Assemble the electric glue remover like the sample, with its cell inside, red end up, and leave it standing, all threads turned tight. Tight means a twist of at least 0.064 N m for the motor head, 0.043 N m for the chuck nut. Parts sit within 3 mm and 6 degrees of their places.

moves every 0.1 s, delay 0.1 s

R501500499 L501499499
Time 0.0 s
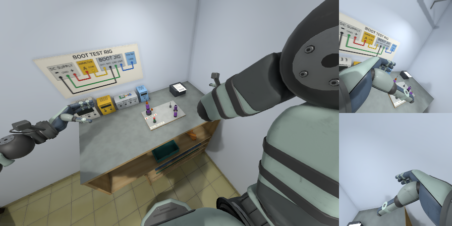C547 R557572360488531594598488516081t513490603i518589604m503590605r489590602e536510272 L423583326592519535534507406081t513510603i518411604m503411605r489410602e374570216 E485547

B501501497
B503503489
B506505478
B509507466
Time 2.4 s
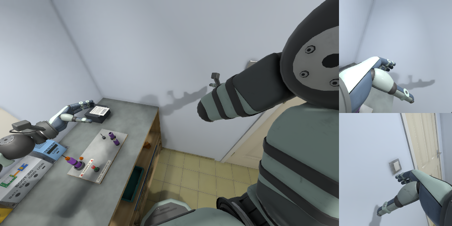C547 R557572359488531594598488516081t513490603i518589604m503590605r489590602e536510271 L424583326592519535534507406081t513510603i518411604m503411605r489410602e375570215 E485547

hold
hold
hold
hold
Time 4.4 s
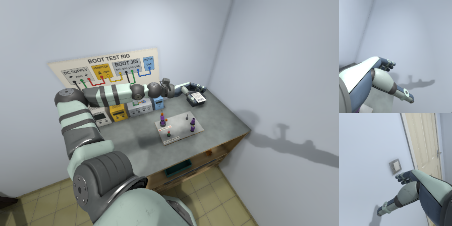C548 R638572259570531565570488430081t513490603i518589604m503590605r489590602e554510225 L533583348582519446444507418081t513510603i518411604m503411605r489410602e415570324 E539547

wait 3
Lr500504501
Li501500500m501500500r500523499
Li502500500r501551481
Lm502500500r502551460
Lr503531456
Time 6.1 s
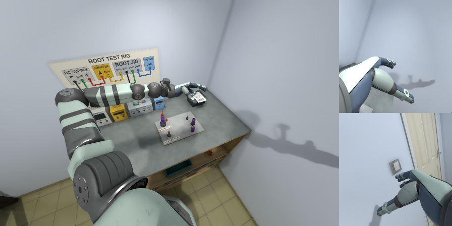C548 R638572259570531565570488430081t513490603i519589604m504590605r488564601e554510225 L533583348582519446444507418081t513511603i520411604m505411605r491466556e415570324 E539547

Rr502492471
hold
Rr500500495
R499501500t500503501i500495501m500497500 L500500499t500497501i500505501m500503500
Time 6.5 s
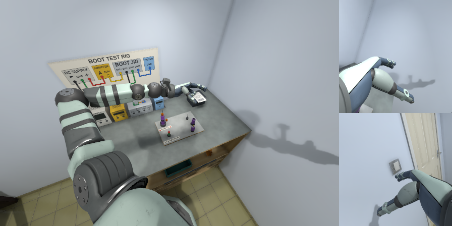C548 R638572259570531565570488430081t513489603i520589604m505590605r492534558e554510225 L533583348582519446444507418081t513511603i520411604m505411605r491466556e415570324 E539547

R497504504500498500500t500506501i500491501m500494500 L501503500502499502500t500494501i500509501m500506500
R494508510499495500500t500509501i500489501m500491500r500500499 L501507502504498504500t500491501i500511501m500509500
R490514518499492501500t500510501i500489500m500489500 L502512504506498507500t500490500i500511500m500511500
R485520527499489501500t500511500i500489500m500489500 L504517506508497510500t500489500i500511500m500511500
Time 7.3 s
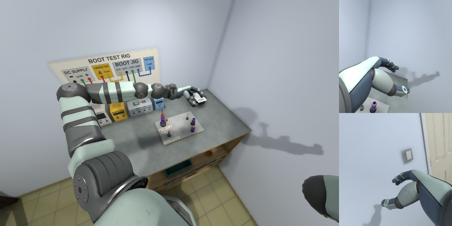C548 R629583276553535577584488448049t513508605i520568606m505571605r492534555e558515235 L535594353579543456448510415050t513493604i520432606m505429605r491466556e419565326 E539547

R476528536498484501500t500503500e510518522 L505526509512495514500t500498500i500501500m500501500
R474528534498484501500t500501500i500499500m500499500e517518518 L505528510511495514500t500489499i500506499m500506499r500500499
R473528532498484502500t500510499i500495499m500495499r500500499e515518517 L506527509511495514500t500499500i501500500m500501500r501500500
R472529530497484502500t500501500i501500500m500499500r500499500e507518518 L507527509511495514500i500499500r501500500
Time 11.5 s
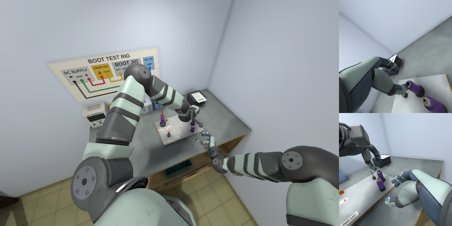C548 R544652337440550562572501570040t513513605i520566605m505565605r492534556e571565267 L542645372519595524450530419042t513488604i520433605m505434605r491466556e473554335 E539547

L494513497503515505500
L497513498503513504500
L499511500502510503500
L502512501501506502500
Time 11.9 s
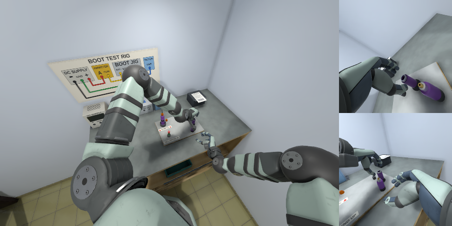C548 R544652337440550562572500570040t513513605i520566605m505565605r492534556e572565267 L540651371518595524434530431042t513488604i520433605m505434605r491466556e471555336 E539547

L502513502t500499500i500501500m500501500
L502513501t500495500i500505500m500505500
L502510501
L502506501t500495500i500505500m500505500
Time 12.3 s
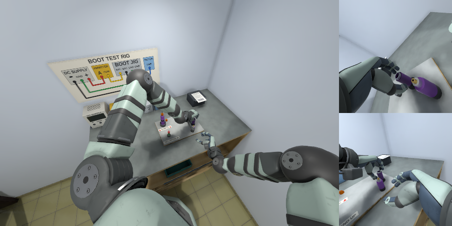C548 R544652337440550562572501570040t513513605i520566605m505565605r492534556e571565267 L541656372517596524431529434037t513486604i520436605m505436605r491466556e473559337 E539547

L501501500t500496500i500505500m500505500
Lt500496500i500505500m500505500
Li500505500m500505500
Lt500497500i500505500m500505500
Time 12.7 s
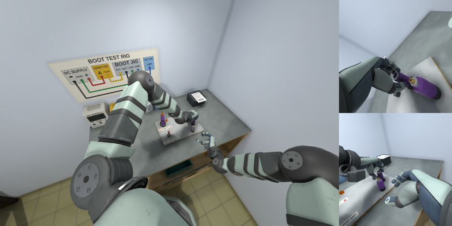C548 R544652337440550562572501570040t513513605i520566605m505565605r492534556e571565267 L541657373517595524431529434026t513481604i520442605m505442605r491466556e474561337 E539547

Lt500497500i500505500m500505500
Lt500496500i500506500m500505500
Lt500501500i500506500m500500499
Lt500496499i499502499m500502499
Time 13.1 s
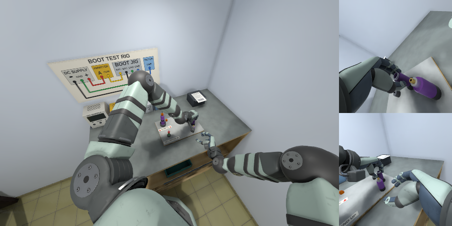C548 R544652337440550562572501570040t513513605i520566605m505565605r492534556e571565267 L541657373517595524431529434021t513480605i520447606m505446606r491466556e474561337 E539547

L500496499t500490498i499503498m500504498r500500498
L499491499t501489498
L491489497500496500500t501491498r500500497e490495500
L481492496500492500500t501491498i499504499m500505499
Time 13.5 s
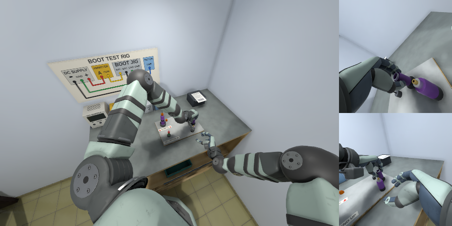C548 R544652337440550562572501570040t513513605i520566605m505565605r492534556e571565267 L540655373517596524431529433019t513478604i520447605m505446605r491466554e473559337 E539547

L470497495500488500500t500491498r500500498
L460501495500485500500r500500498
L456501494500484501500
L456498494500484501500r500500498
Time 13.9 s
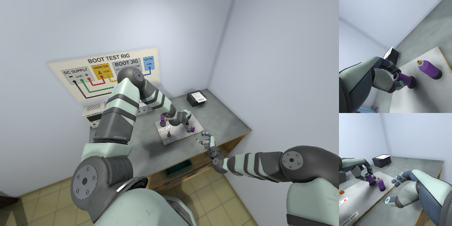C548 R544652337440550562572501570040t513513605i520566605m505565605r492534556e572565267 L527655371512596526445529422019t513478604i520447605m505447606r491466551e466557337 E539547

L460496494501485500500t500490498m500505498r500499498
L466495495501487500500i500505499r500499498
L478500496500491501500t500489497m499506498r500499498
L491506498500495501500r500499498
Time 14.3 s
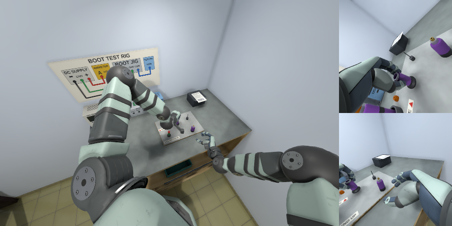C548 R545652337440550562572500570040t513513605i520566605m505565605r492534556e572565267 L511653370506595529462529412019t513478605i520448605m506447605r491465549e457556337 E539547

L498509499t500488497
L500508499r500499499
L500505498
L500501498500500500500
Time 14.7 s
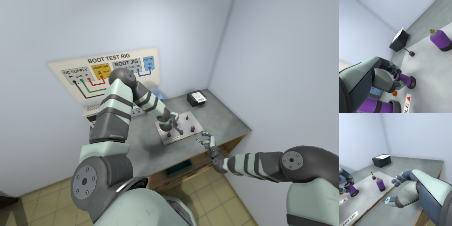C548 R544652337440550562572501570040t513513605i520566605m505565605r492534556e572565267 L509657370505595529464529411018t513478604i521448605m505447606r491464547e458559337 E539547

Lt501488497i498506498m500507497
hold
Lt501490497i499505498m500506497
Lt500496499i500502499m500502499
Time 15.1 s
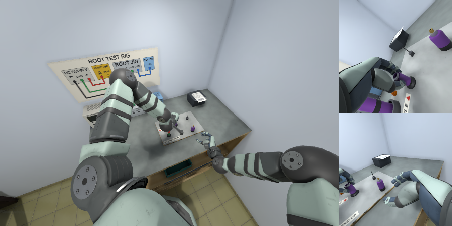C548 R545652337440550562572501570040t513513605i520566605m505565605r492534556e572565267 L509657370505596529464529411018t513478604i520447605m504447605r491464547e458559338 E539547

L500500499500501500500t500501500i501500500m500499500
Li500499500
L500500498500500500500t500501500m500499500
L500499498500499500500t500501500i500499500m500499500
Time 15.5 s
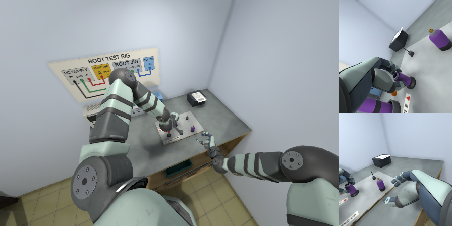C548 R544652337440550562572501570040t513513605i520566605m505565605r492534556e572565267 L509657370505596529463529411021t513479604i521446605m504445606r491464547e458559338 E539547

Lt500501500i500499500
L500495497t500505500i500495500m500495500
L500489495t500501500i499497500m500497500r500501503
L496480489499497499500t500502500i500496500m500497500
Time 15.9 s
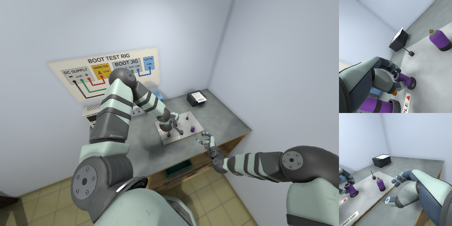C548 R544652337440550562572501570040t513513605i520566605m505565605r492534556e572565267 L509656369505596529464528411026t513481604i521443605m504442606r491464547e458559337 E539547

L492473482496493498500t500499500i500498500m501499500r500502505
L486476473493490498500t500499500i500499500r500501504
L481484466492487497500r500501504
L481492465492486497500r500500503
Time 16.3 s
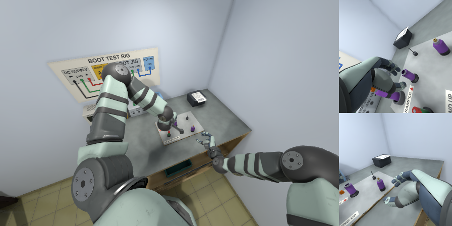C548 R545652337440550562572500570040t513513605i520566605m505565605r492534556e572565267 L505647361505597522475523406028t513481604i521441605m505441606r491466552e455553336 E539547

L483496469493487497500
L487499476494490498500
R500499499 L491500484496493499500r500500501
L496500492
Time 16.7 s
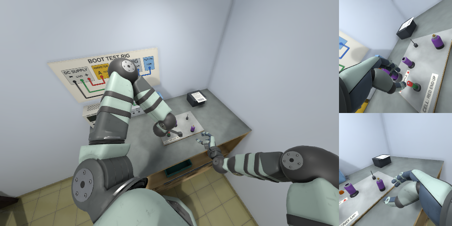C548 R544652337440550562572501570040t513513605i520566605m505565605r492534556e571565267 L498646349506599514492514401028t513481604i520441605m505441606r491466555e462549334 E539547

hold
L500499498
hold
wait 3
L501502499498500501500
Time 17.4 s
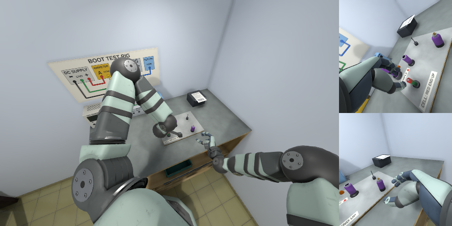C548 R545652337440550562572501570040t513513605i520566605m505565605r492534556e572565267 L497646348506599513493514401028t513481604i520441605m505441606r491466555e464549334 E539547

L501505500496500502500
L502510502494499503500
L502514502492499503500
L502515502492500503500
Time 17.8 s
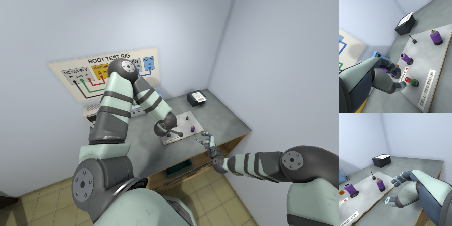C548 R545652337440550562572500570040t513513605i520566605m505565605r492534556e572565267 L498648349503600508493508401028t513481604i520441605m505441606r491466555e462550335 E539547

L501514500495500502500t500499500i500502500m500503499
L500512499497500501500t500495500i500505500m500506499
L500510498499500501500i500505500
Li500505500m500505500
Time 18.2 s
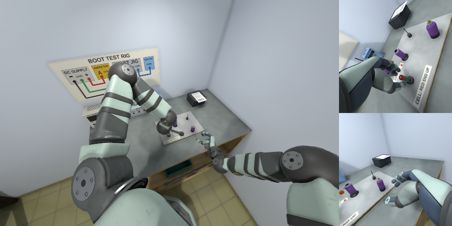C548 R545652337440550562572501570040t513513605i520566605m505565605r492534556e572565267 L498655349500600499494499400024t513480604i520443605m505443605r491466555e460554336 E539547

Lt500496500i500506500m500504500
L500499499i500505500m500504500
Lt500496500i499506500m500504500
Lt500496500i499506500m500504500
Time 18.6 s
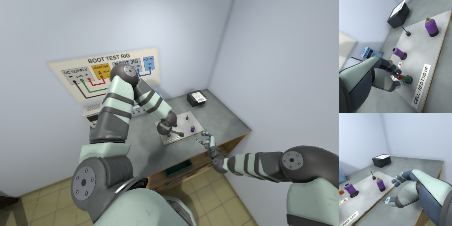C548 R544652337440550562572501570040t513513605i520566605m505565605r492534556e572565267 L498656349499600499494499400013t513475604i520449606m505449605r491466555e461555336 E539547

Lt500496500i500506500m500504500
Lt500501500i500501499m500505500
Lt500497499i499503499m500501500
L500498499t501492498i499505498m500501499r500500499
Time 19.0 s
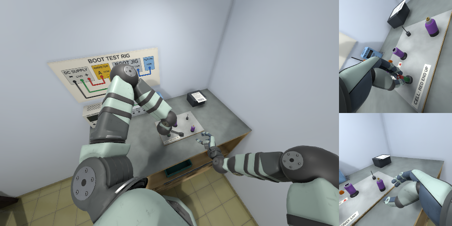C548 R545652337440550562572501570040t513513605i520566605m505565605r492534556e572565267 L498656349499600499494499400008t513474605i521453606m505453605r491466555e461555336 E539547

L500494499t501489497m500501498r500500497
L500488499501500499500m500502498
L502480501504497498500i498506498m500504498
L504473505507494497500r500500498
